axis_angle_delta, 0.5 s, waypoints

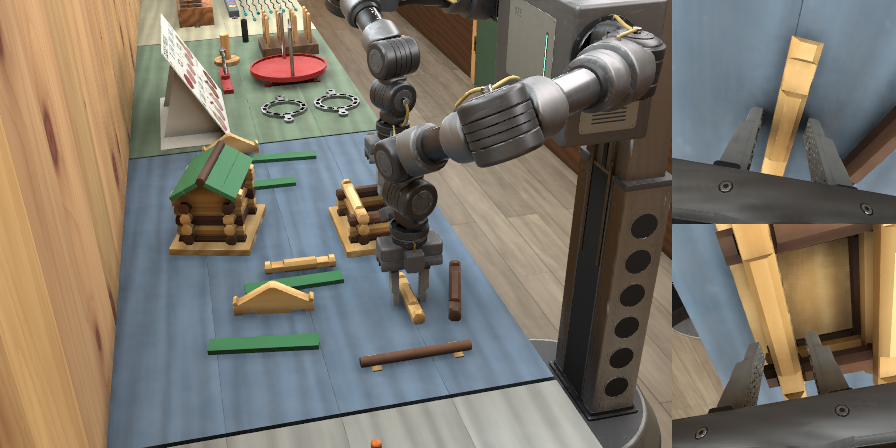R 410 -24 80, 1 1 -100, 100 1 1, 40. L 461 284 16, 0 0 -100, -100 1 0, 40. Base. Camera 789 1429 838, -15 -86 -49, -98 19 -4

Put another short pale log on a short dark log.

right position: 0.0 -0.1 0.1; rotation: 0.93 -0.34 -0.17 0.1
left position: 0.0 0.0 0.1; gripper: 0.0
base: 0.0 0.0 0.0
